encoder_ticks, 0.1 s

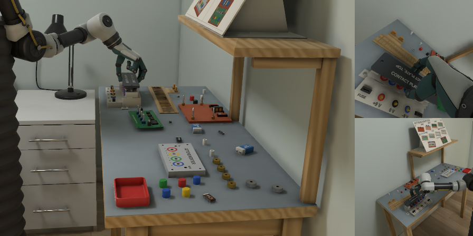R joints 20 -5 77 -33 -74 54, 534 -266 83, 1 2 -100, 64 -76 -1, 52, tips 14 14 125, 24 81 126, 6 81 125, -10 43 56, -22 41 51. Torso joints 448. Base. Camera -833 -1247 474, 83 47 -31, 50 -86 4
2275,1989,2928,1669,1211,2659,52,14,14,125,24,81,126,6,81,125,-10,43,56,-22,41,51,448,0,0,2048

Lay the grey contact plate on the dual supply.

2275,1989,2929,1669,1210,2659,37,15,26,123,23,77,125,6,73,124,-10,43,56,-22,41,51,448,0,0,2048
